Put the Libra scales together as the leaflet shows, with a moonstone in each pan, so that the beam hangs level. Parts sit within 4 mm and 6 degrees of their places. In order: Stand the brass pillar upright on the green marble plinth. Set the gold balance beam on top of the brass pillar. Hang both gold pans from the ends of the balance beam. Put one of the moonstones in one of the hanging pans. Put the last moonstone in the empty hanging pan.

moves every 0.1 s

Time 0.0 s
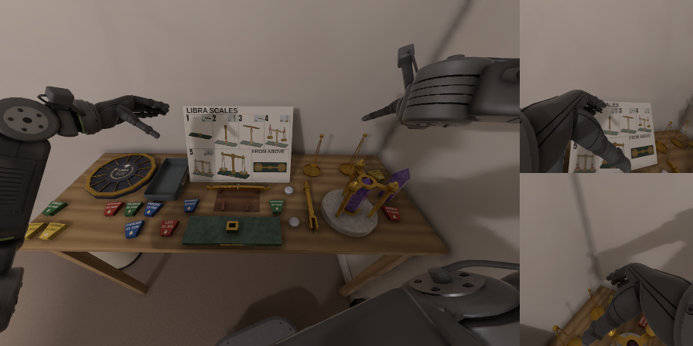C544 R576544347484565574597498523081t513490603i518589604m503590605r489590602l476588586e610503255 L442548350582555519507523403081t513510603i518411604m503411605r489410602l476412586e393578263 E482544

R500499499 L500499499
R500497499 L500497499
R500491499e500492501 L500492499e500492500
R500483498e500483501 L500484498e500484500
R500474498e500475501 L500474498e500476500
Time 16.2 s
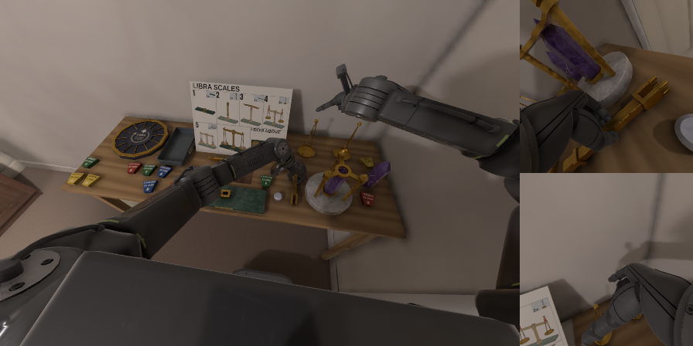C555 R557579371458571557581500559061t513489603i513589604m505537563r492533556l482533551e611549281 L540654347500600500402500520011t513475604i517452605m503451605r489452602l477455591e463594307 E508556

Li500512496
Ll499500500
hold
hold
L499490499499499499500
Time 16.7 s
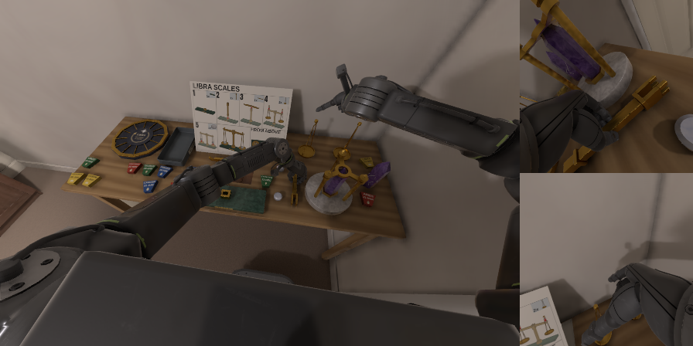C555 R557579371458571557581500559061t513489603i513589604m505537563r492533556l482533551e611549281 L540654347500600500402500520011t513475604i517452605m503452605r490452602l476455591e463594307 E508556

L497480499497497497500
L492470501493493494500
L485465502489490492500
L479463502486488490500t500480493l501500500
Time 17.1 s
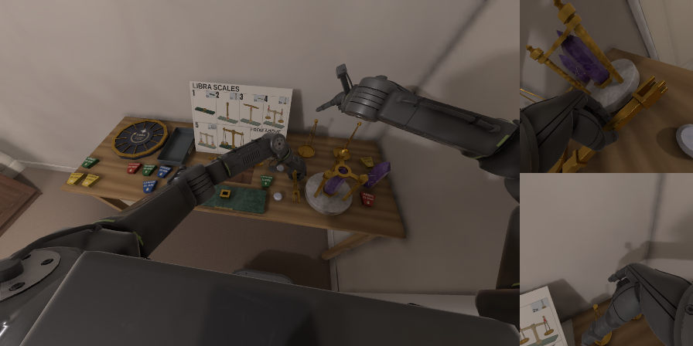C555 R557579371458571557581501559061t513489603i513589604m505537563r492533556l482533551e611549281 L538647347505600494401506513011t514475604i517451605m503452605r490453602l476455591e457594307 E508556

L475466503485487489500e468501500
L473469503484487488500e468503498
R498500498 L472471504484486488500e469504496
R493504494500498500500t500507502i500493502m500500499r500500499l501500499 L472473503484486488500e470505494
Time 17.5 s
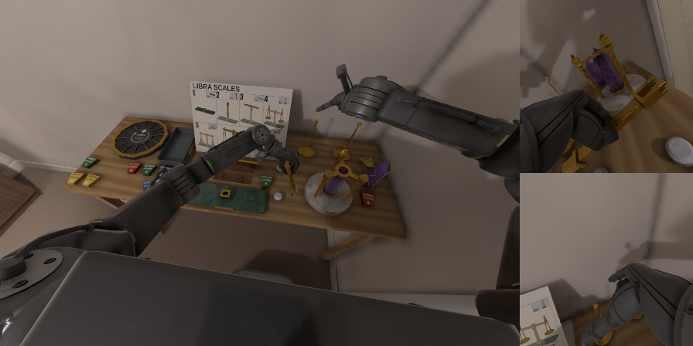C555 R557579371458571557581500559061t513489603i513589604m505537563r492533556l482533551e612549281 L531637348520596479402520496011t513475604i517451605m503452605r490452602l477455591e446595307 E508556

R486509488500496500500t500502501i500498501 L471474503484486488500e471505492
R475517480500493500500t500505501i500495501 L471475501484486488500e471506490
R466524473500491500500t500503500i500497500 L470476500483486488500e471507488
R458530467500488500500t500505501i500495501 L469479498483486488500e471508485
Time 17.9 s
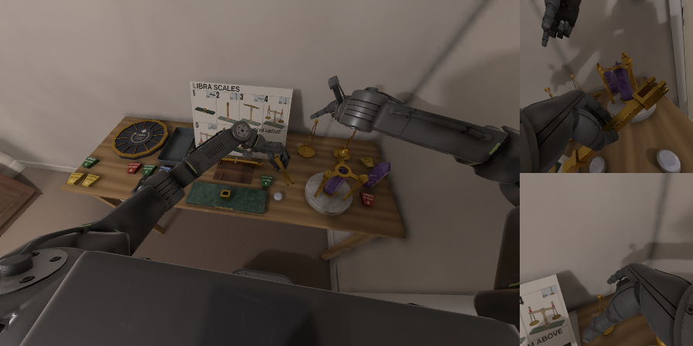C555 R551583366455571554577500564053t513494604i513583605m505537562r492533555l483533550e611551281 L522629348537587466408530476011t513475604i517452605m503452605r490452602l477455591e436597303 E508556

R455533464500487500500t500517503i500483502m500500498r500501498l500500499 L467481497484486488500e471508483
R453535463500486500500t500501500i500496500m500499500r500500501l500500501 L466483495484486488500e470509480
R454536463500486500500t500503499m500500501r500500501l500500501 L465485494484486488500e470509478
R454538464500486500500t500501498i500504498 L465486493484486488500e471509476
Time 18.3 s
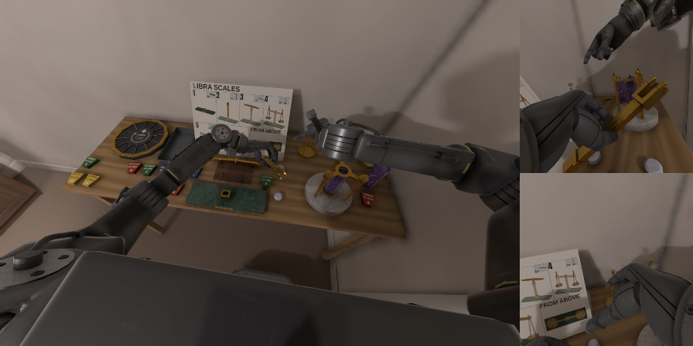C555 R536595355448571547567500574042t513501606i513575606m505536562r492534555l482533550e609558282 L512623347554574459418535456011t513475604i517452605m503452605r490452602l477455591e426601297 E508556

R455540465500486500500i500499499 L465486493484486488500t500480493m501506497r500501500e471507475
R457542466500487501500t500506499i500496500 L466486492484487488500
R458544466500487501500t500503499i500494500 L466486492484487488500
R458544466500486500500t500504500i500494500e481531505 L466487491484487488500
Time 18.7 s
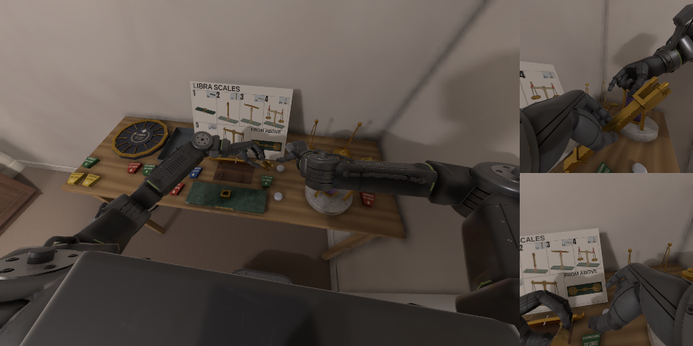C555 R521609344441571539555500583035t513507604i513573605m505537563r492534556l482533550e605567285 L501618345569558456431536437011t512476604i517452605m504452605r490452602l477455591e416603288 E508556

R459545467500486500500t500505500i500495500e480530505 L466488491484486488500t502479493i500511495r500503499
R461543468500487500500i500495500e479529504 L466490489484486488500
R464540470500488500500t500504500i500495500e479528503 L466492488483486488500
R471532475500490500500t500503500i500495500e483522501 L467495486483486488500
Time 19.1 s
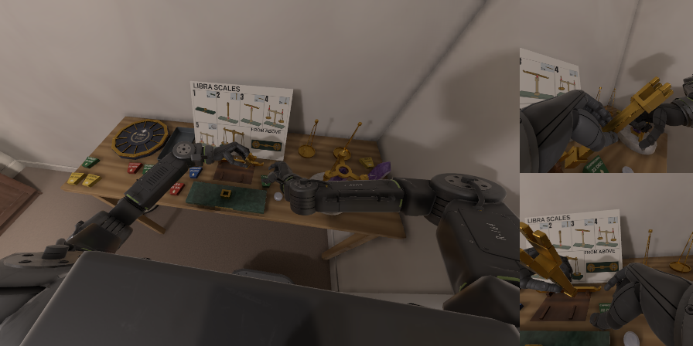C555 R508623334436571529542500591027t513512604i513566605m505537563r492534556l482533550e598577286 L491614343583540460447531421011t511476604i518453605m504452605r490452602l477455591e407604277 E508556

R479524482500493500500t500504500i500496500e487516501 L467499485484486488500
R488513489500496501500t500504500 L468502483484486488500
R494506494t500506499i500493499m500500499r500500499l500500499 L468504482484487488500t504478492i499509496
R498502497500499500500t501520496i502480495m500500498r500500498l500500498 L468504481484487488500
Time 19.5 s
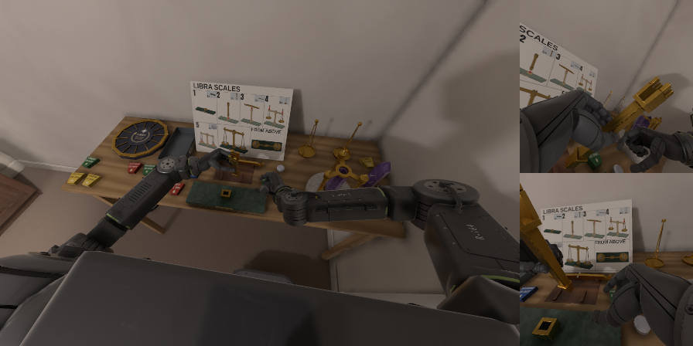C555 R502629330434571525536500593020t513517604i513561605m505537562r492534556l482533550e595582286 L480614339593521468464521409011t511476604i518453605m504452605r490452602l477455591e401604264 E508556

Rt500503500i500497500m500499500r499500500l500500499 L469505481484487489500
Rt499496501i499507501m500500501r500500501l500500501 L472506482485488489500
R501499499t499490502 L476507484487489491500
L484510488491492493500
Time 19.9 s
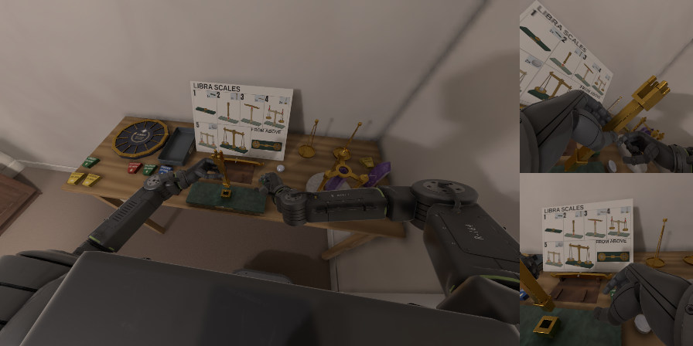C555 R502630329434571525536500593016t512519604i513560605m506537562r492534556l482533550e595582287 L470616334598505480480508402011t512475604i517452605m504452605r490452602l477455591e398604251 E508556

L492513491494494495500
L498511494e504504493
hold
L501502498
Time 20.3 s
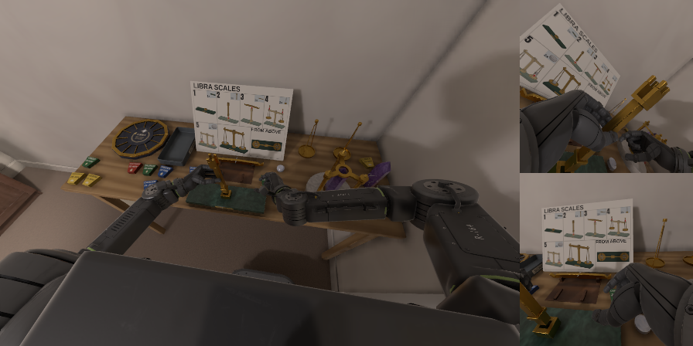C555 R502630330434571525536500593020t512517605i513562605m506537563r492534556l482533550e594582287 L468620332599500485485503401011t512475604i517452605m504452605r490452602l477455591e399605247 E508556

hold
hold
hold
Lt504479493i500511496r500503499
hold
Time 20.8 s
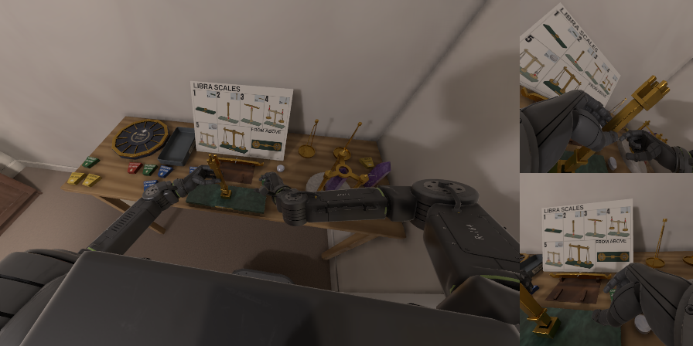C555 R502630330434571525536500593020t512517605i513562605m506537563r492534556l482533550e595582287 L468620332599500485485503401011t512475604i518452605m504452605r489452602l477455591e399605247 E508556

L502498498
R502499499
hold
hold
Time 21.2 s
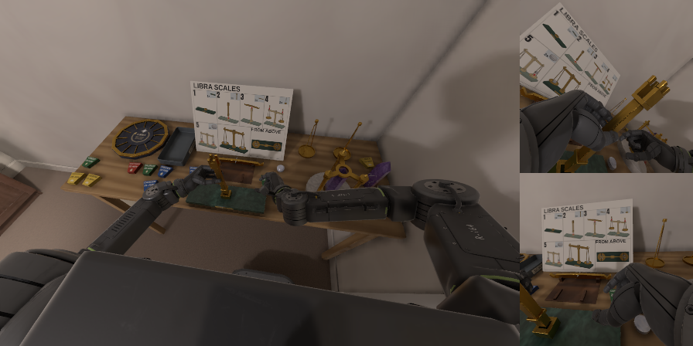C555 R502630330434571525536500593020t512517605i513562605m506537563r492534556l482533550e595581287 L468620332599500485485503401011t513476604i519452605m504452605r489452602l477455591e399605247 E508556

hold
hold
L502499499500501501500
L503500499500502503500
L503501499501502503500
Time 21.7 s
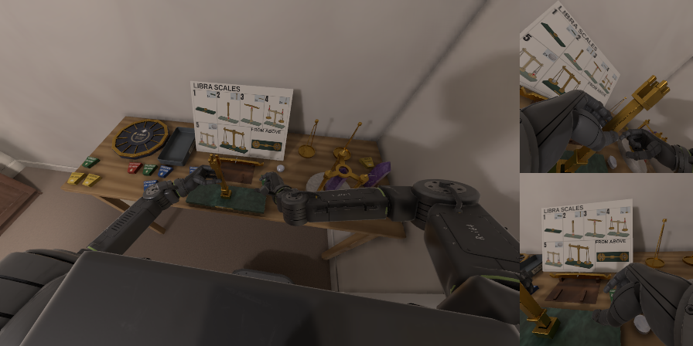C555 R502630330434571525536500593020t512517605i513562605m506537563r492534556l482533550e595581287 L469620332599501484484503401011t513476604i519452605m504452605r489452602l477455591e399605247 E508556

L502501499501502502500
L501501499
L501501498
L501503498
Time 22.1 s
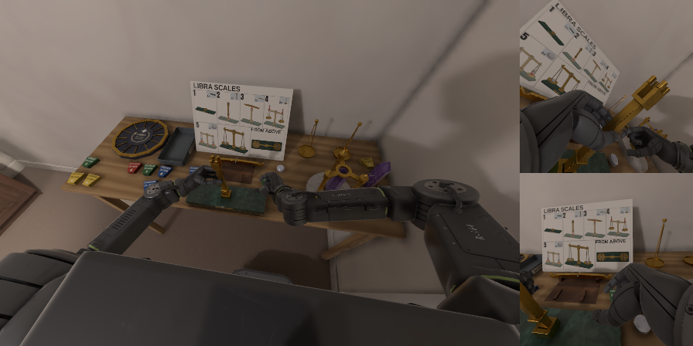C555 R502630330434571525536500593020t512517605i513562605m506537563r492534556l482533550e595581287 L469621332598502482482504402011t513475604i519452605m504452605r489452602l477455591e399605248 E508556

L501505498
L501504499
hold
hold
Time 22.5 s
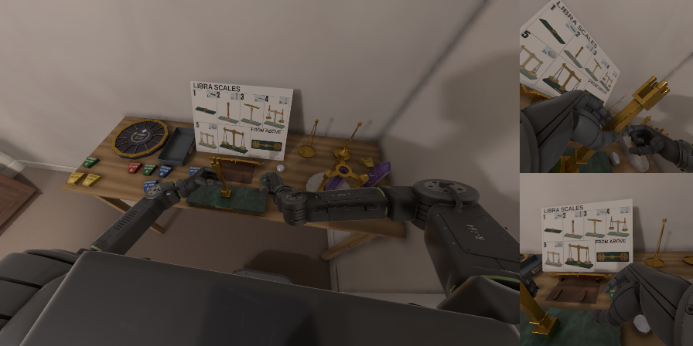C555 R502630330434571525536500593020t512517605i513562605m506537563r492534556l482533550e595581286 L469623332598502482482503402011t513475604i519452605m504452605r489452602l477455591e400606248 E508556

Lt504479492r501504498
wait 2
L501503498
L501508498r500502499
L501512499
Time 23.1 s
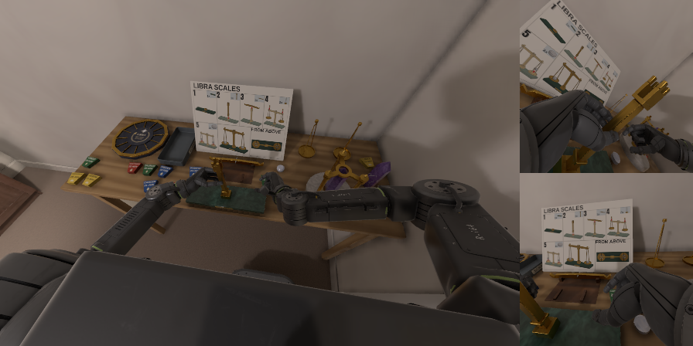C555 R502630330434571525536500593020t512517605i513562605m506537563r492534556l482533550e595581287 L469624331598502482482504402011t513475604i519452605m504452605r490452602l477455591e400607248 E508556

L501512499
L500509499
hold
hold
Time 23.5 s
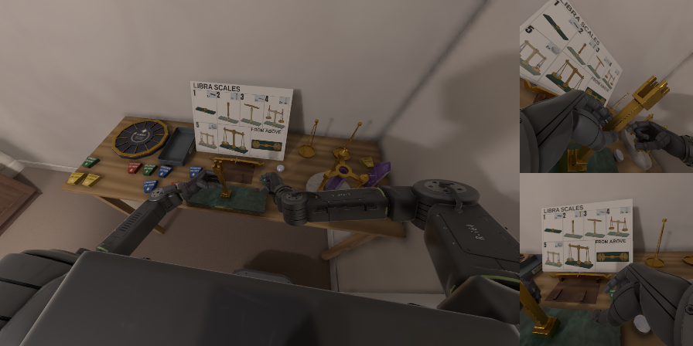C555 R502630330434571525536500593020t512517605i513562605m506537563r492534556l482533550e595581287 L469628332598502482482504402011t513475604i519452605m504452605r490452602l477455591e402608248 E508556

hold
Lt503482494m500503498
Lt503485496i499504499r500503499
Lt502500501i499489503m500510487r501510492l502503498
Lt500517502i497471502m500515471r502515479l506512488
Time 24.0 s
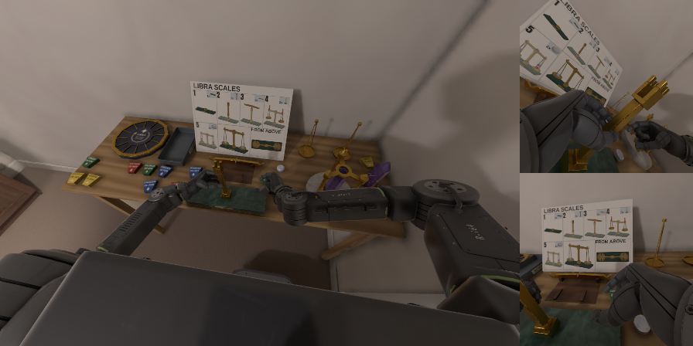C555 R502630330434571525536500593020t512517605i513562605m506537563r492534556l482533550e595581287 L469628332598502482482504402012t513476605i518450606m504452603r489453601l478456591e402608248 E508556

Lt499530500i497463499m500512463r502515464l507515472
Lt499526498i496472496r502509463l503509466
Li496485496m501500486l499500473
L500500498t500509498m501500495r500497490
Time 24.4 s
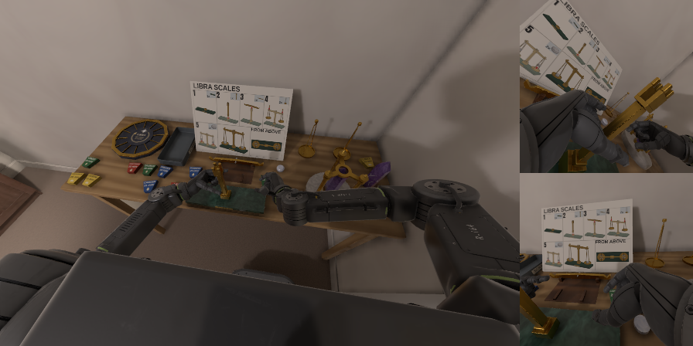C555 R502630330434571525536500593020t512517605i513562605m506537563r492534556l482533550e595581287 L469627332598502482482504402054t513506605i514415605m504464567r492467561l483469555e402608248 E508556

Lm501499496r500499496
Lr500500496l500500498
Lr500500498l500500499
Lr500500498
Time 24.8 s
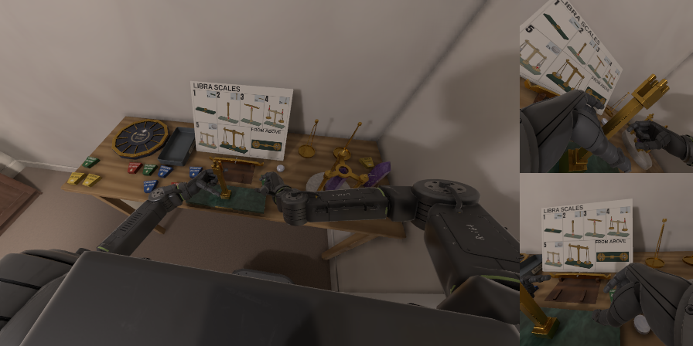C555 R502630330434571525536500593020t512517605i513562605m506537563r492534556l482533550e595581287 L469628332598502482482503402060t513510603i512411604m505463563r492466556l482467550e402608248 E508556

hold
hold
hold
hold
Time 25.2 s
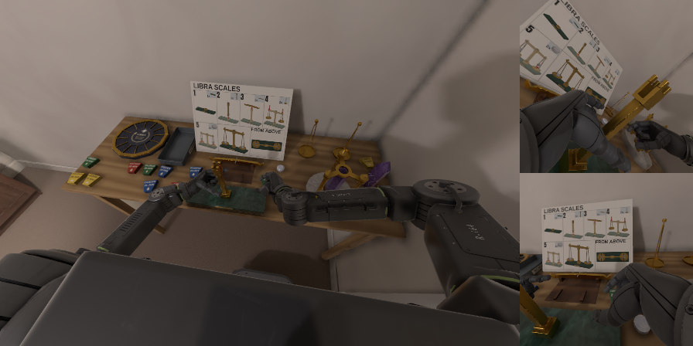C555 R502630330434571525536500593020t512517605i513562605m506537563r492534556l482533550e595581287 L469628332598502482482503402060t513510603i512411604m505463563r492466555l482467550e402608248 E508556

hold
hold
R498501506500499500500 L498497500501500503500t500492501i500504501
R495503514500498500500 L495495501501500507500t500487501i500509501
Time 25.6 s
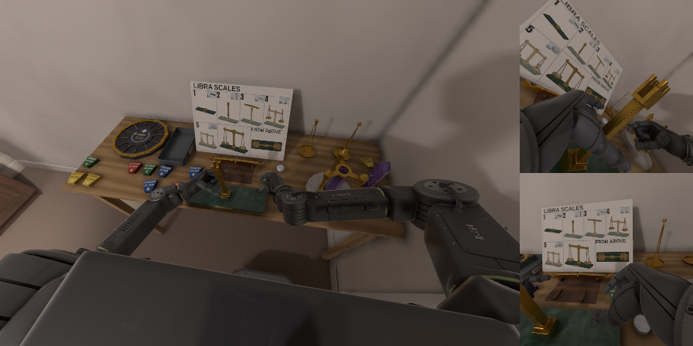C555 R502630330434571525536500593020t512517605i513562605m506537563r492534556l482533550e595581287 L469628332598503482482504402058t513509604i512412604m505463563r492466555l482467550e402608248 E508556

R491505528500496499500e488493512 L490493502502500512500t500485501i500511501
R488507539500494498500e482489517 L487491504503500517500t500488500i500513500
R485509549500493497500e476487520 L484489505504500520500t500497500i500505501
R483510555500492497500t500501500e470488521 L484489508504500522500t500493500i500508501m500500499l500500499
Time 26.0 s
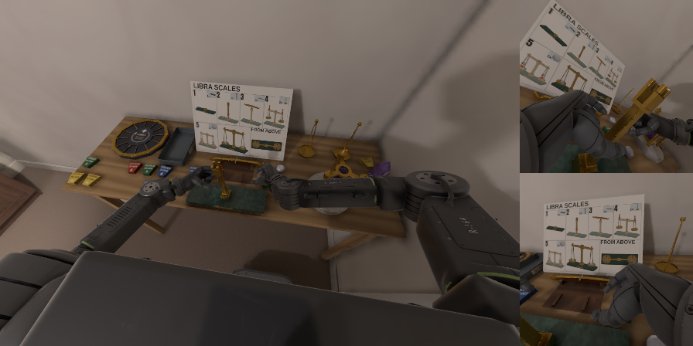C555 R498632341434572521530500595020t512517605i513562605m506537563r492534556l482533550e589579291 L465626333597520483482503402036t513493605i512426605m505463563r492466555l482467550e395601250 E508556

R483510558500492497500i500499500e465488522 L488495519503500523500t500497500i500502500m500501500l501500500
R483511558499492497500e460488522 L492502533503499523500i500505500
R484510556499492497500e458488520 L496509548503499523500t500498500i500502500
R485509551500493497500e456488518 L499513557503498523500t500497500i500503500
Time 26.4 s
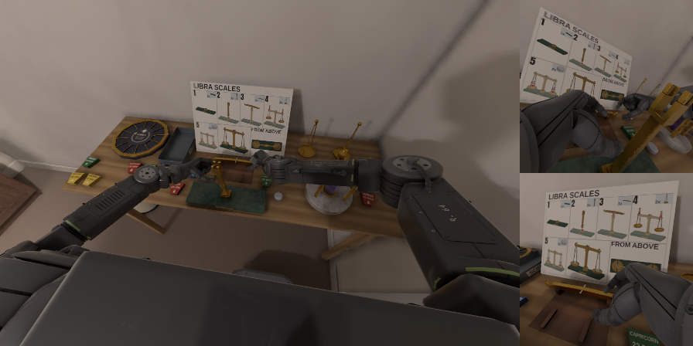C555 R493637360435575513521500598019t512518605i513561605m506537563r492534556l482533550e578575299 L462627342588544484481502402030t513490605i513431606m505464563r492466555l483467550e389591261 E508556

R489506540500495498500 L502516561503498523500t500497500i500504500m500499500
R492503528501497498500 L505518562503497523500t500496500
R496501516501498499500 L507519560502497522500t500496500i500505500
L508519555502498521500t500496500i500506500
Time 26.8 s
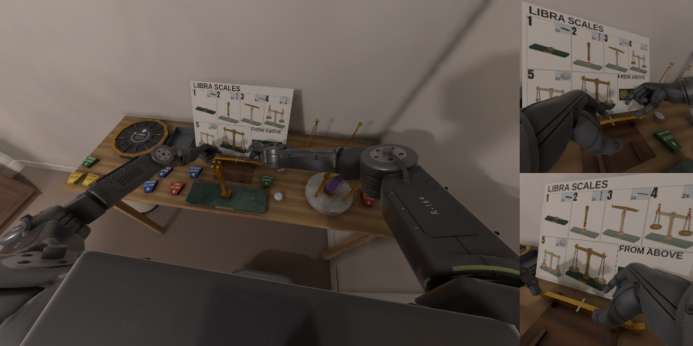C555 R490638371436576510516500599018t512518605i513561605m506537563r492534556l482533550e568572302 L462633362575565487483501401024t513486605i513435606m505463563r492466555l483467550e395590278 E508556

L507515544502498517500t500499500i500503500
L506511531502499513500t500493499i501509498m500500499l500500499
R501499499 L504506518t500498500i500501500m499500500l499500500
L503503508
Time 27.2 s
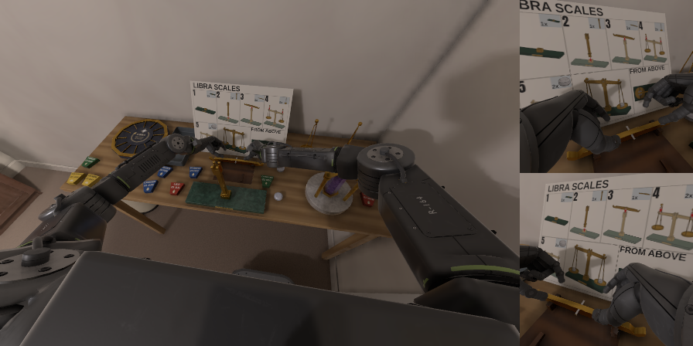C555 R489638372436576510515500599018t512518605i513561605m506537563r492534556l482533550e566572302 L463638375564576489484500401016t513481604i513442605m505463562r492466555l482467550e403591288 E508556

L502501502500499502500
Li500499500
Ll501500500
hold
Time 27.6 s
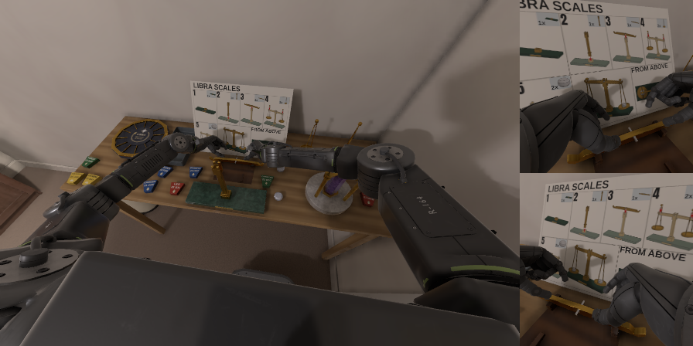C555 R489638372436576510515500599018t512518605i513561605m506537563r492534556l482533550e567572302 L464639376563577490485500401018t513482605i513440606m505463562r492466555l482467550e404591289 E508556

hold
R499507498t500503499i500499500 L502506498t500499500i500501500
R498515498t501508498i501494499m500500498r500500498l500500499 L503515497m501500500
R497524498499500500500t500501500i500500501m499500500r500500499l501500500 L505523497t500494499i500506499m501500499
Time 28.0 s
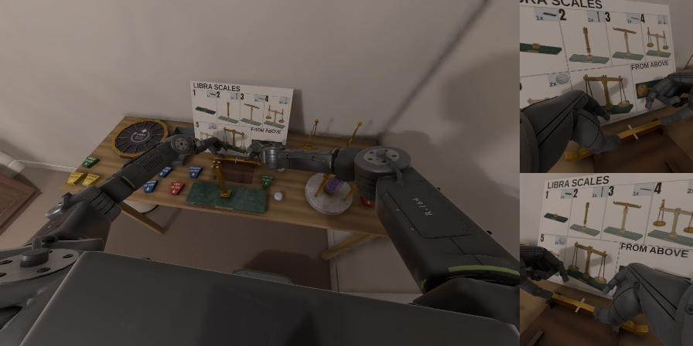C555 R489641372436576510515500599013t513522604i513558605m506537562r492534555l482533550e566574302 L464642376563577490485499401017t513481605i513440606m505463562r492466555l482467550e404592289 E508556

R496528498t500504500i500496500m500500499l500500499 L505527497501501499500t500497500i500502500m501500500
R497527498t500499501i500500501m500500501r500500501l500500501 L504526498t500496499i500504499
R498523498t500502500i500496499l500501500 L503523498t500501500i500499500
R500515498t500498500i499500500l500500501 L502514498
